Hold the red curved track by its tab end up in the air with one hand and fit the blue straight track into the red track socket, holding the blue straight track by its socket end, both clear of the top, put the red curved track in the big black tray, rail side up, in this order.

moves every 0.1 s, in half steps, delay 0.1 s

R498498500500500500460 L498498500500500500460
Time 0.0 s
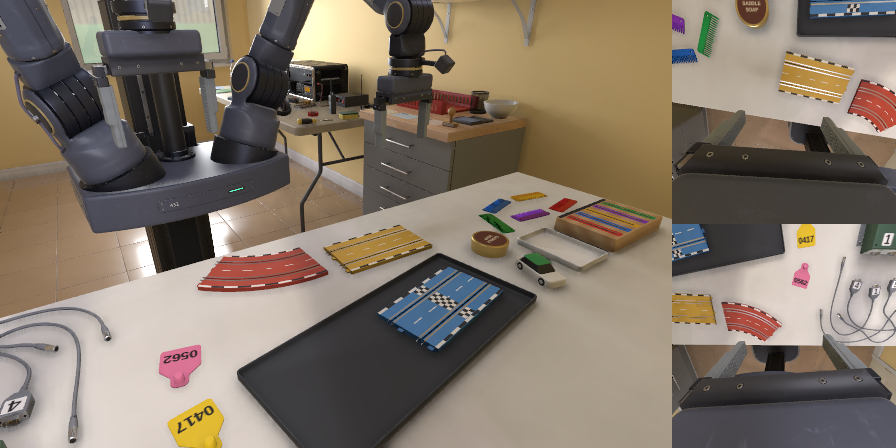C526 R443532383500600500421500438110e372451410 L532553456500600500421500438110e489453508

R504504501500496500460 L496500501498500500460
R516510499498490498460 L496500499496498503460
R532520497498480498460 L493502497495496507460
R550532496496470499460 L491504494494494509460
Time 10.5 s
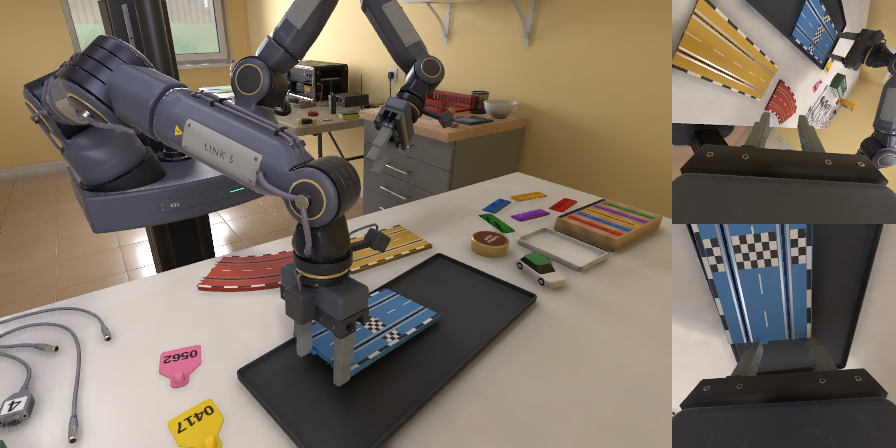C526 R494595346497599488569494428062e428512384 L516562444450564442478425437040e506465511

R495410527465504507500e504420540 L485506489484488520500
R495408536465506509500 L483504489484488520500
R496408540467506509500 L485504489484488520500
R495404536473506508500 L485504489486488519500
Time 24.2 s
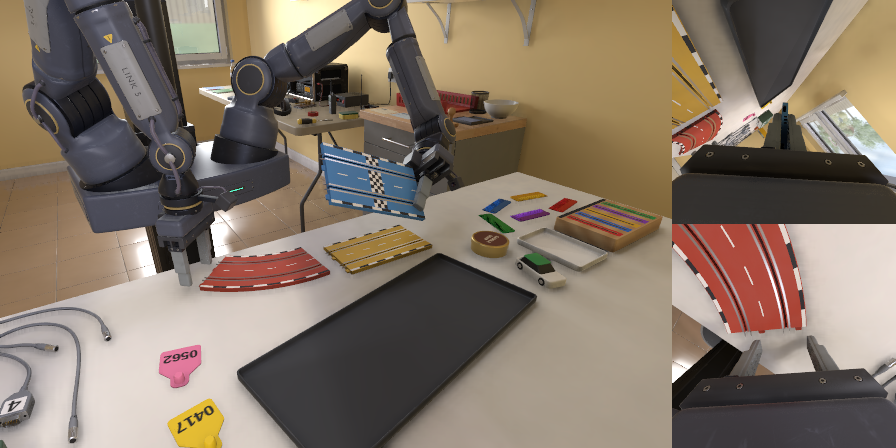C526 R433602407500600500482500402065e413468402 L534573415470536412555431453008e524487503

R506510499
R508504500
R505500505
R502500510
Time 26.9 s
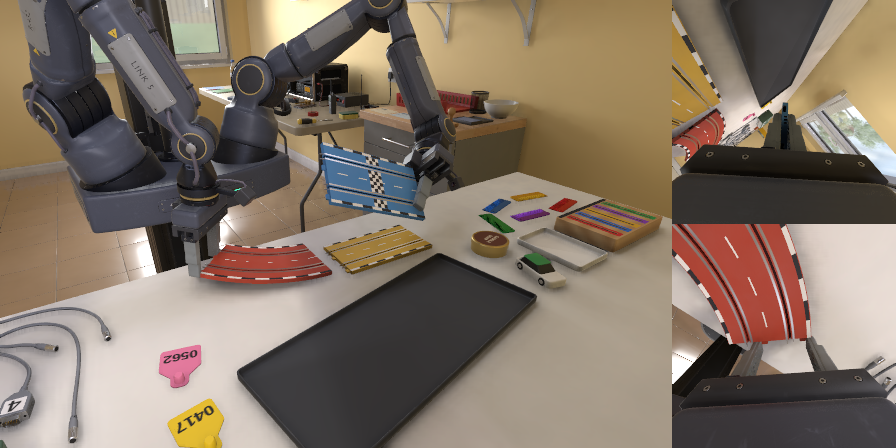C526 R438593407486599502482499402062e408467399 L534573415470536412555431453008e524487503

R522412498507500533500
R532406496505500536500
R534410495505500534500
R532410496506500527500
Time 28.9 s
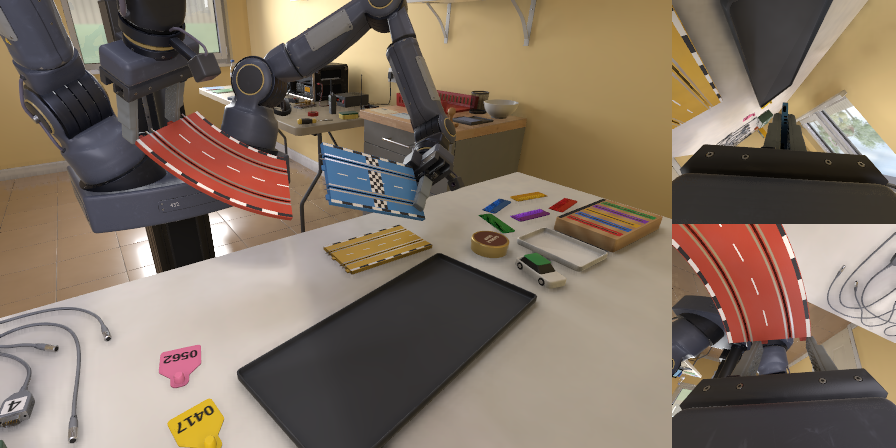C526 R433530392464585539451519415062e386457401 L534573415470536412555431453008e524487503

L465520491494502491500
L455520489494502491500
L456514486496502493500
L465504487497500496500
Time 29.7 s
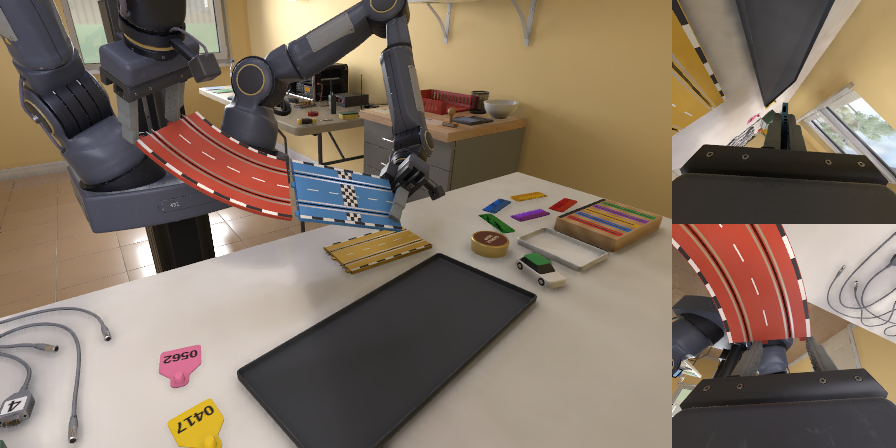C526 R433530392464585539451519415062e386457401 L523576411471534410549425456008e526490503

hold
L495500497
L493502495500502502500
L493502495
L493498497500500502500
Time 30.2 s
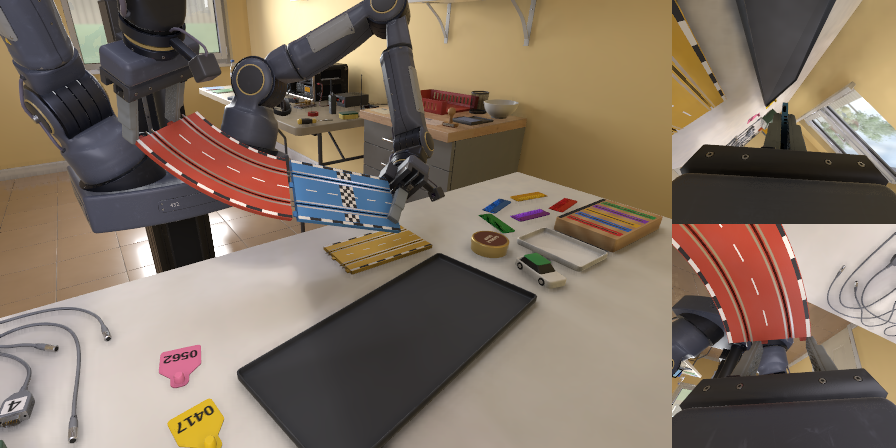C526 R433530392464585539451519415062e386457401 L522577410470534411550426455008e526490503

L493496497
L491494498
L491496498
L489496498
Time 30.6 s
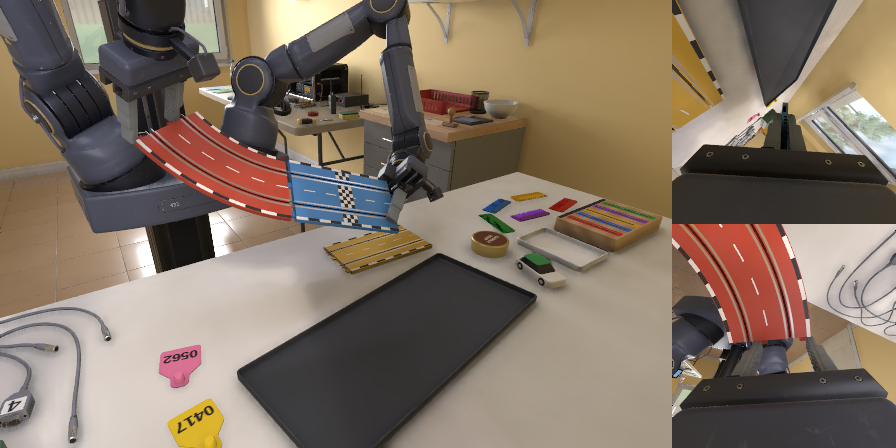C526 R433530392464585539451518415062e386457401 L521577410471534411550426455008e526490502

hold
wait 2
R500500502501498496500 L491494496
R500502500 L489494494
R500502498503496495500 L484492493498502500500
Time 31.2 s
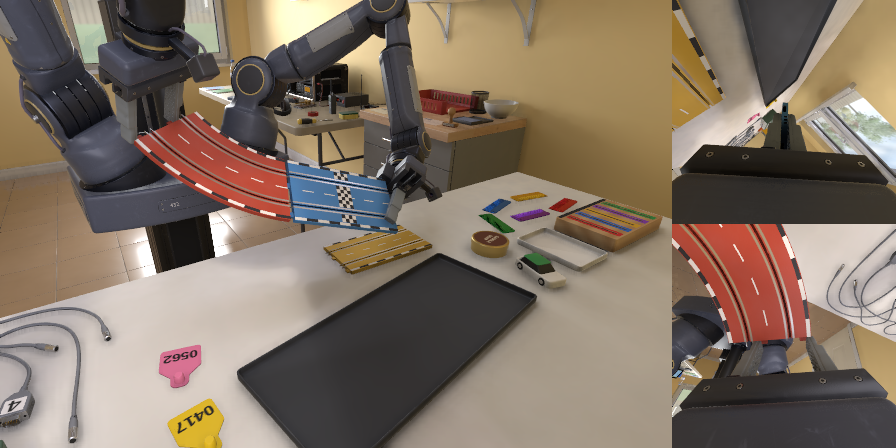C526 R433530392464585539451518415062e386457401 L521576410471534411550426455008e526490502

R502504498 L482492491
R502504500503496495500 L480490490
R504504499503496495500 L479490488496504503500
R504504501505494493500 L477490488
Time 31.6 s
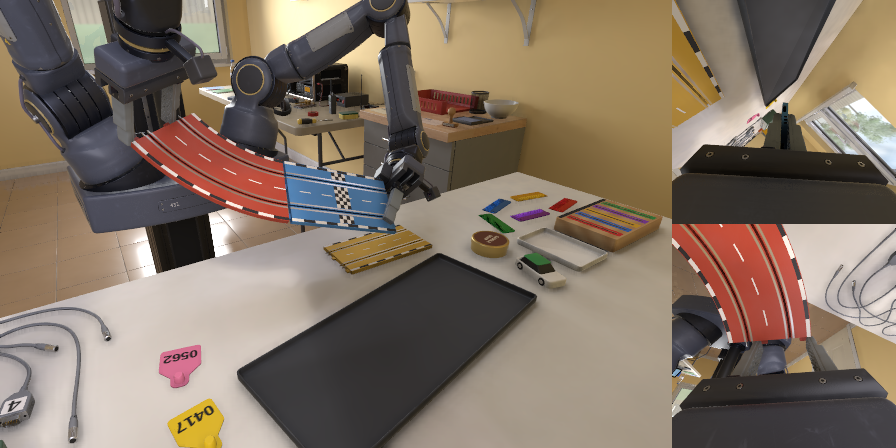C526 R432530390464585539451519415062e386457400 L520576409471535411550426455008e526490502

R506504501 L477490488
L478490490
R507504503 L478490490
R509504504
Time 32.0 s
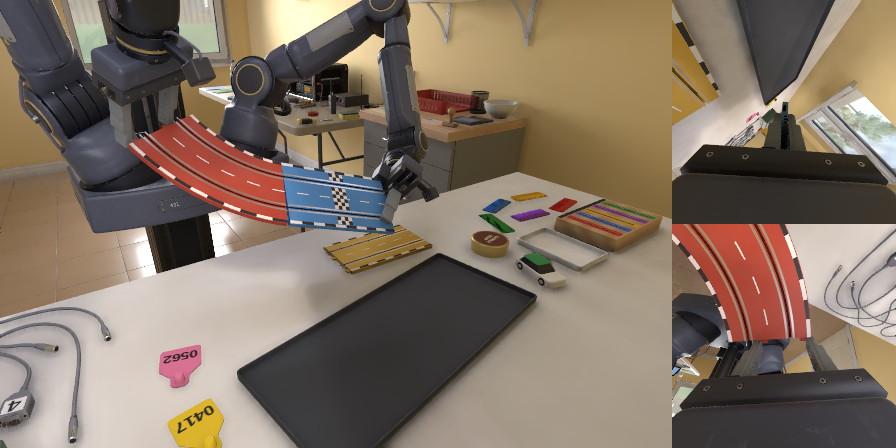C526 R432531389463584540452519414062e386458400 L519576408471534411550426455007e526490502

hold
R510500508 L487492497
R508500511501500496500 L492494500
R507500513499502496500 L496494503
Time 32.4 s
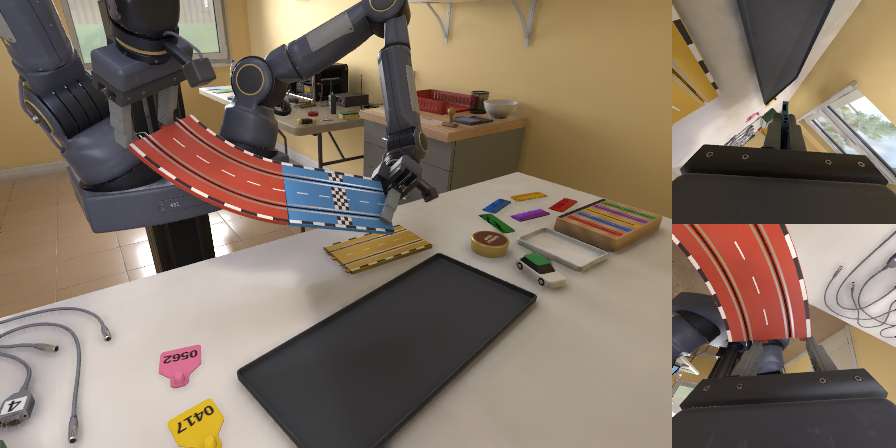C526 R432531390464584540453520414062e386458400 L519576408470534411550426455008e526490502

R506498511 L499496504500502500500
R504498507 L496496503500500500500
R503500504500500498500
hold
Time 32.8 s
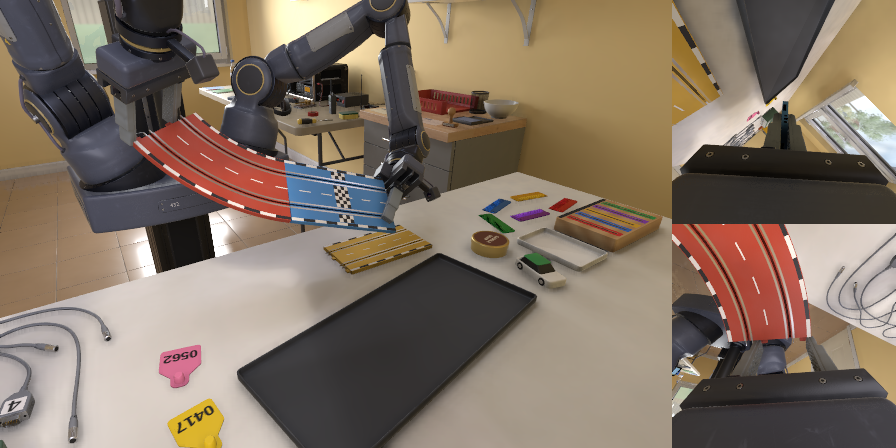C526 R433530391465585540452520414062e386457400 L519576409470534411550426455008e526490502

hold
L491496494498502500500
R500500500 L487498488498504502500
R500502500502498498500 L485498485496504503500
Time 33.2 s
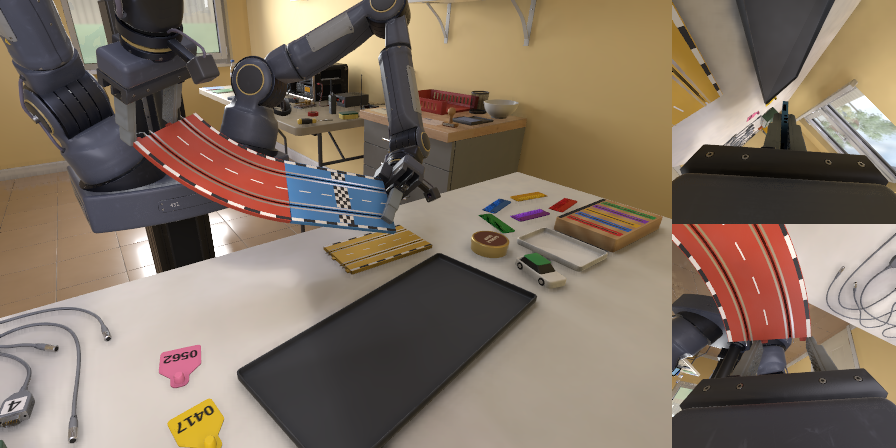C526 R433530391464585539452519414062e386457400 L519576408469533411550426455008e526490502

R502504498503496495500 L481496486496506503500
L480494484495506505500
R504502499503496493500 L478494482495508505500
R504504501 L476494482495508505500
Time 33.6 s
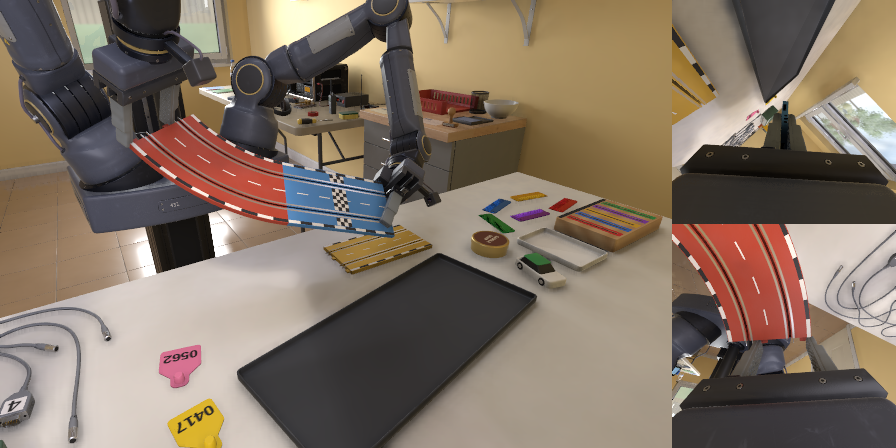C526 R432531390464584540452519415062e386458400 L518576406467532411550426455008e527492500

R506504501505494493500 L474494483495508505500
L476492484
R509504504 L477490486
L477490488496506503500
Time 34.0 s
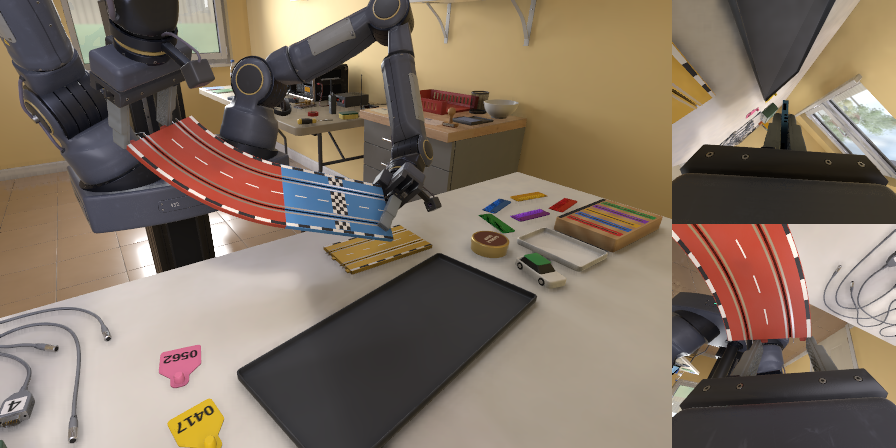C526 R432531389463584540453520414062e386458400 L517577404465530411550426455007e528494498

L480492492
R510502510502498491500 L487492498498502502500
R511500514501498494500 L495494505500500500500
R509496516499500496500 L500494510502498500500
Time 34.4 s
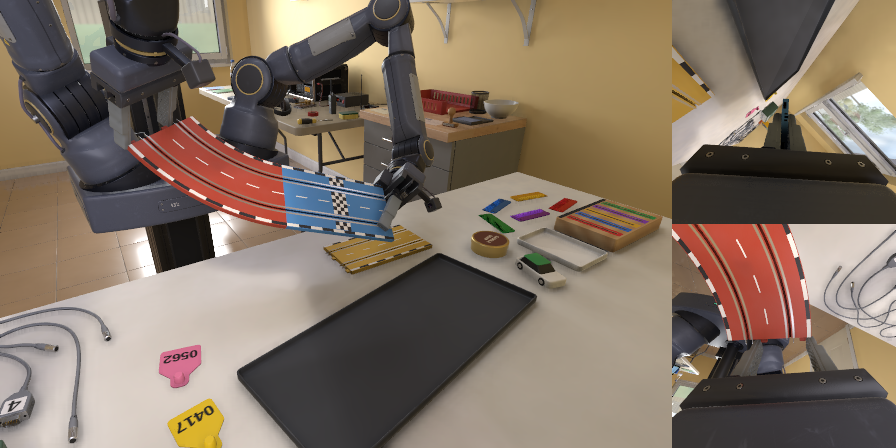C526 R432531389464584540453520414062e386458400 L517577404464529411550426455008e528494498

R507496515499502496500 L502496512502498498500
L502498508502498498500
hold
hold
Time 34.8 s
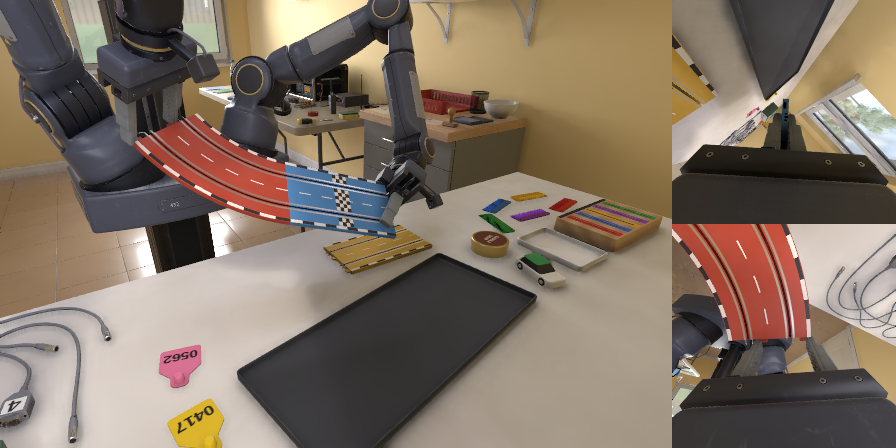C526 R433530391465585539452520414062e386457401 L518576406465530411550426455008e527493499

L500500500500500500500
R501498504 L500500500
R499498504500502500500 L500502500500502500500
R499498504 L502502500
L502500498498502502500
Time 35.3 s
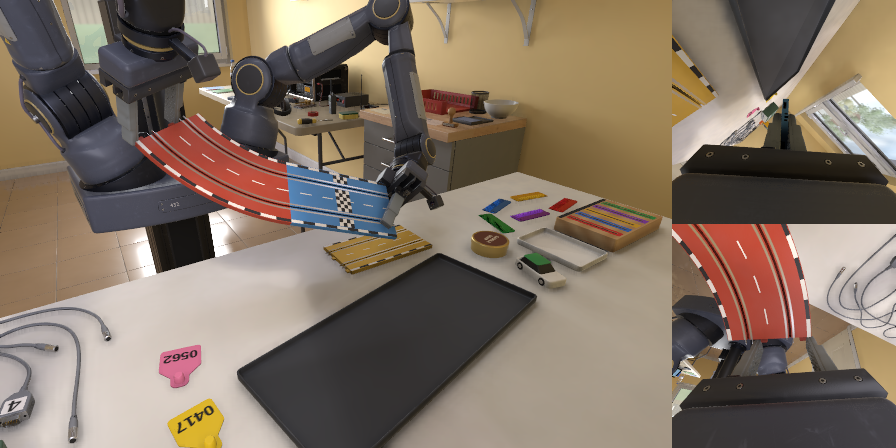C526 R434530392465585539452519415062e386457401 L519577406464530412549426454008e527493499

R496496503 L502500500
hold
L500500502500500500500
hold
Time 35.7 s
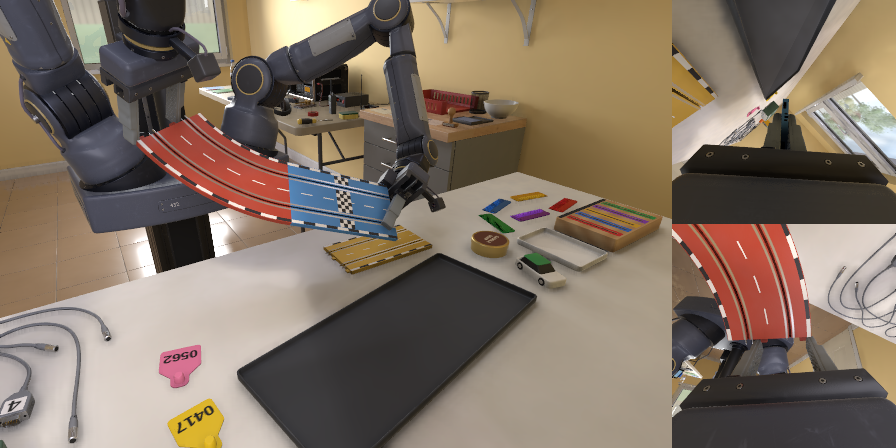C526 R434530392465585539451519415062e386457401 L519577405463529412550426454008e528494498

hold
R499504496502498498500 L500500498
R504514489501498496500 L503500493501498496500
R514530479502498491500 L519502482502498491500
R525544470502498487500 L533504473502498487500
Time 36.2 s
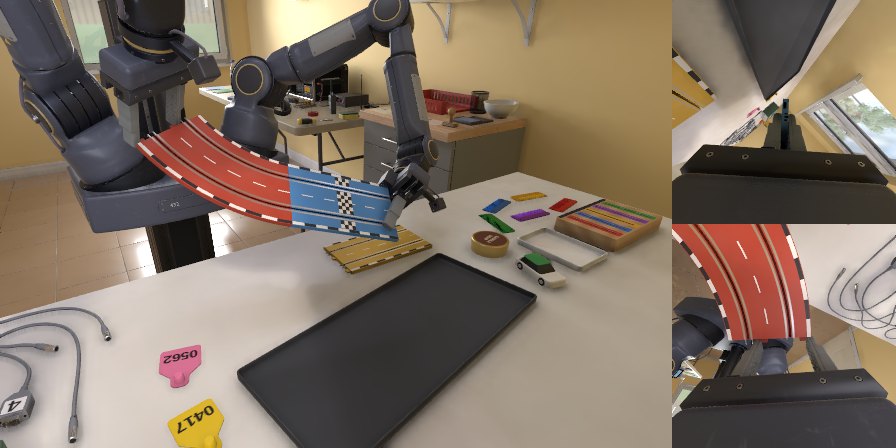C526 R434532391466585539451520415062e386458400 L520577405463530412549426454008e528494498

R531556461503498483500 L546506464501498485500
R536564456502498481500 L551508461501498484500
R540568455502498481500 L553508461501498484500
R542570455502498479500 L555508460503498483500
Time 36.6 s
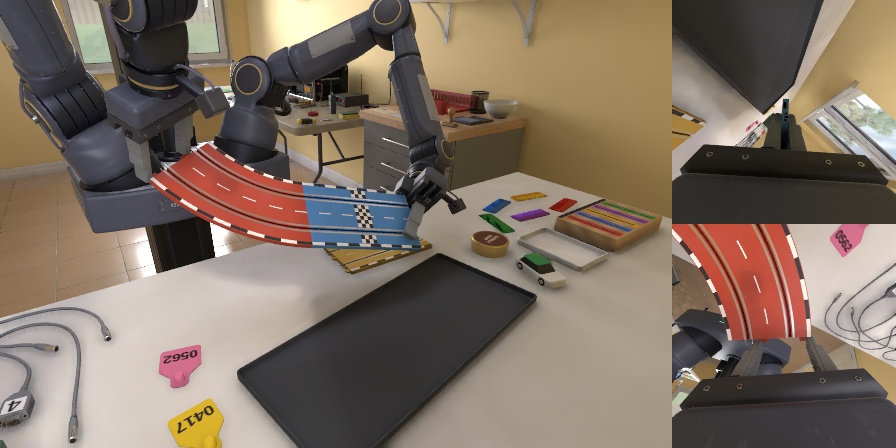C526 R440543383474588541454526415062e391463394 L529579398468535412542422454008e528496493

R542568455502498479500 L553506459502498481500
R542570455502498479500e524552456 L553506459500498482500
R544570456502498479500e524558456 L551508459501498484500
R543568459500498482500e525558460 L545510462501498484500
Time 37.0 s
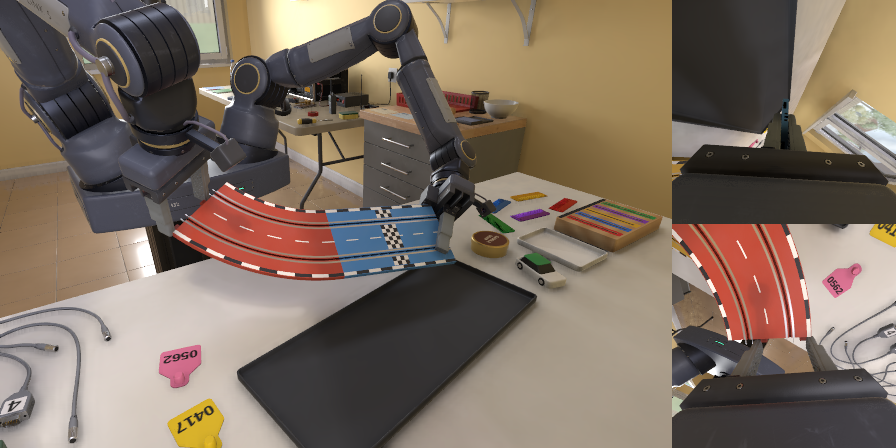C526 R448557373485590542459533415062e396472386 L542582390474540412532418453008e528500486

R534564466501498485500 L536516468501500485500
R524558479500498488500 L522524479500500492500
R514548489 L510530488
R505534497 L499528494500500498500
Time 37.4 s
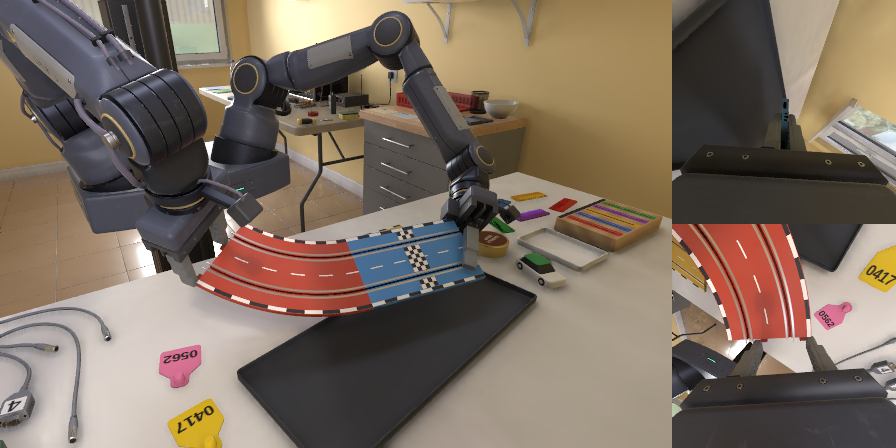C526 R455571366493590543464538415062e400482379 L550586384479544413524416452008e528506481

R502522500 L496518499500500500500
R500514502 L494512499
R500506502
hold
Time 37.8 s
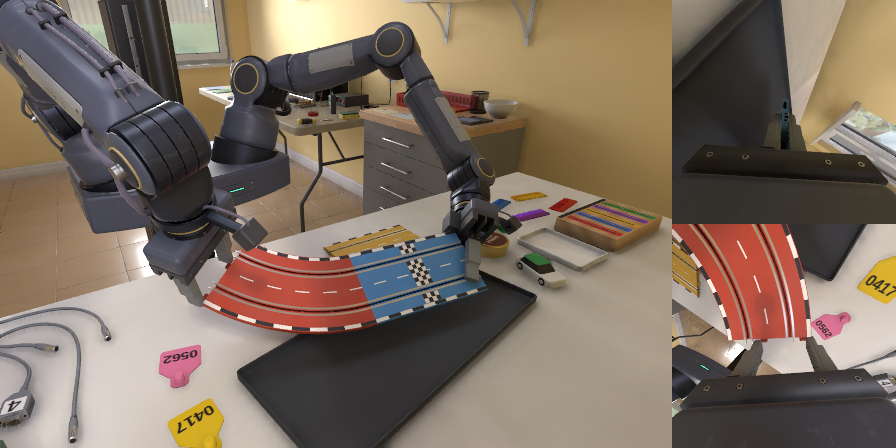C526 R456577365494590542464538414062e401486377 L551591383479544412523415452008e529510480

hold
R499500504 L494496499500500502540
R499504506 L494496499500500502540
R497508507 L494496499500500502540
R496512509 L494498499500500502540
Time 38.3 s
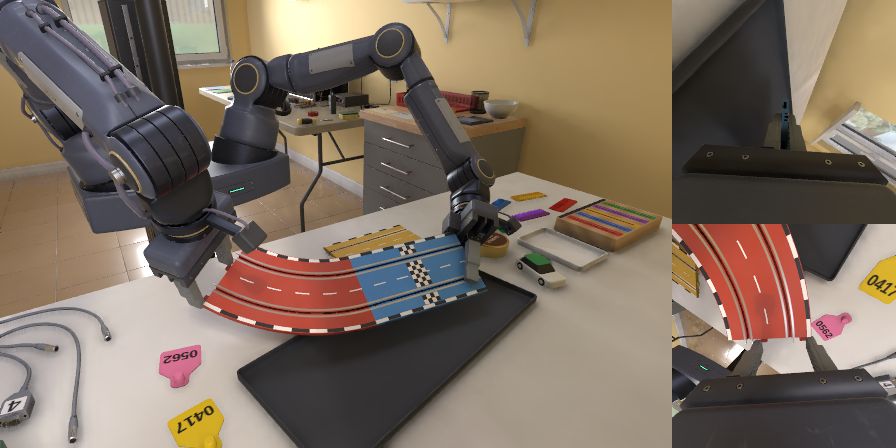C526 R456577365495590542464538415062e401486377 L551591383479544413523415452008e529510480

R496512509 L494496499500500502540
R494512509 L496498501500500500540
R494512509 L498496500500500500540
R494512509 L498498500500500500527
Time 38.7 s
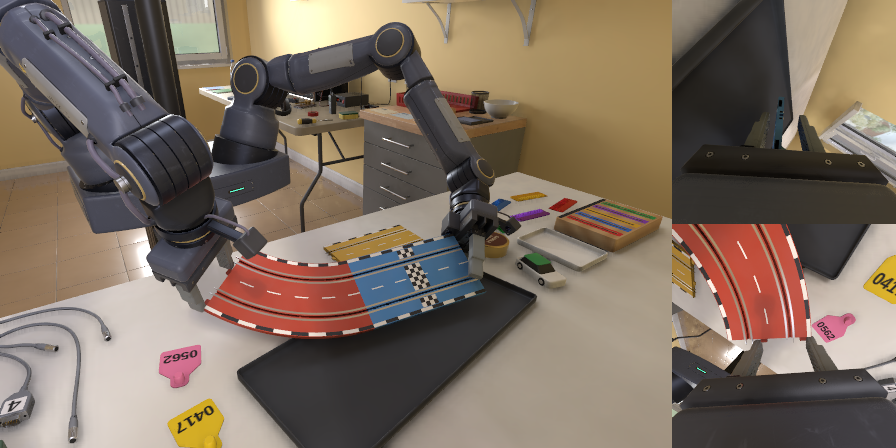C526 R455580367494591542464537414062e401486377 L551591383479544413523415452048e529510479

R494512509
R496512509 L498498502
R496512509 L498496509
R495510507 L499494516
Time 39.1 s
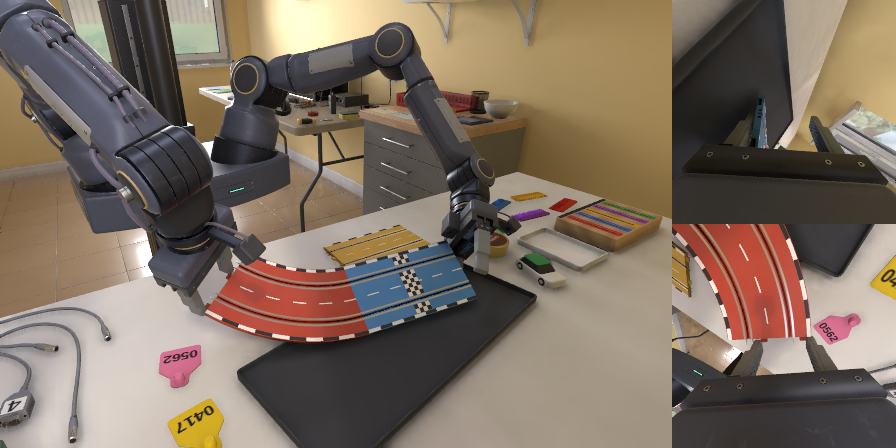C526 R454583368495591542464538414062e401486377 L551591383479544413523415452075e529510479

R502510498498498498500 L502490530
R511510485495494497500 L505486542
R527514472491488496500 L508480551
R539518463487486495500 L509472553
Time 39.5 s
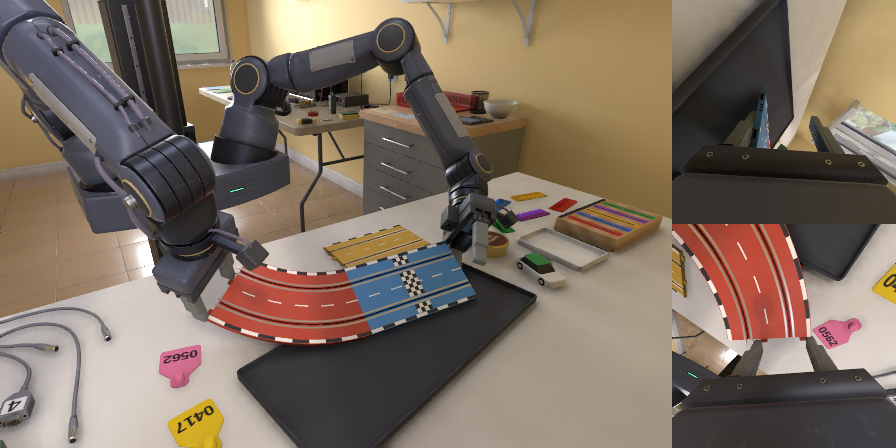C526 R455586368495591541467537413062e402488376 L552589389479544413523415452075e529507484

R545520458485484495500 L508462549
R546520456484484493500 L506448542
R548520457484484493500 L504438530
R547520460484486493500 L502436522
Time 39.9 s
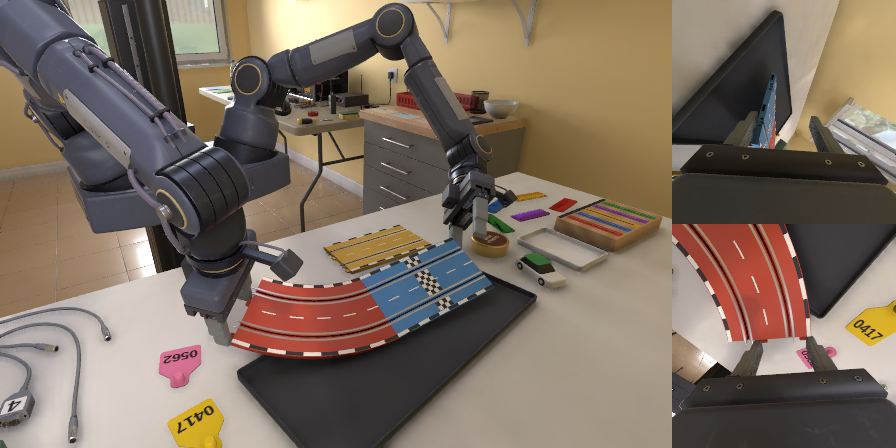C526 R465590359494595531479530407062e410495376 L554582399479544412523415452075e529500491

R549520461484486493500 L502434520
R551522461484486491500 L502438520
R549524461482486489500 L499452516
R546526464479486488500 L498466511
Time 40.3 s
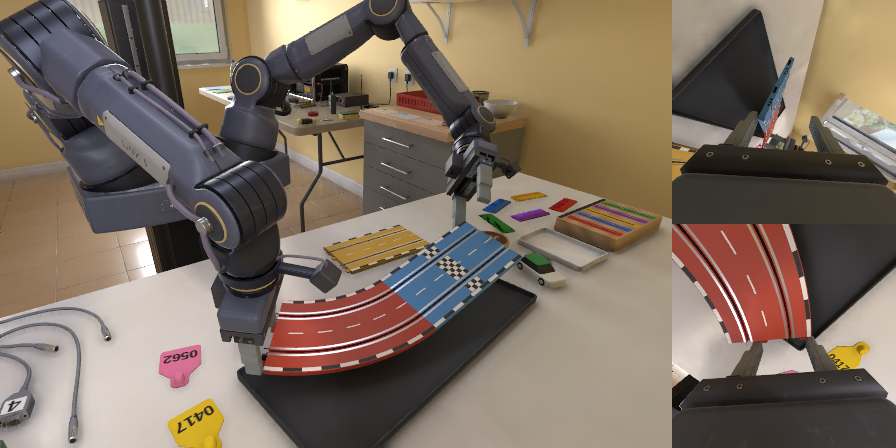C526 R475595350496598521490520403062e418504378 L555569403479544413523415452075e525490495

R536528474477488486500 L499482504
R521530483476492484500
R507522493483496487500
R500512498490498492500
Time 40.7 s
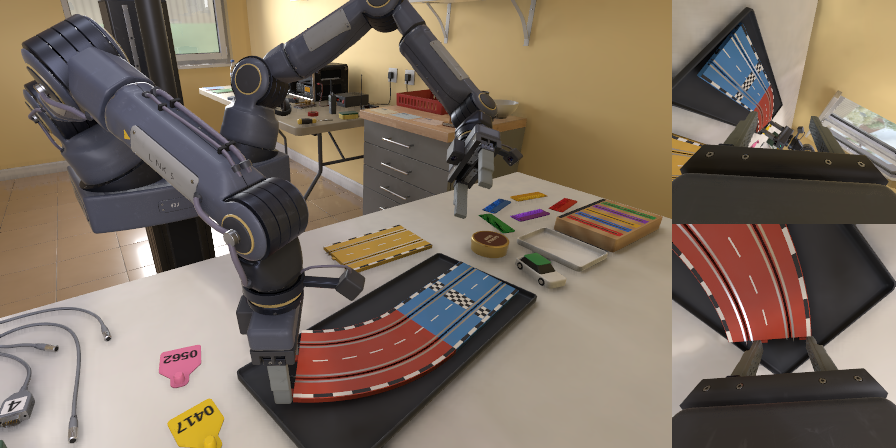C526 R483601344504600505500505400062e421507379 L555565405479544413523415452075e524487496

R498504500495500497500
hold
hold
R496500501500500500510
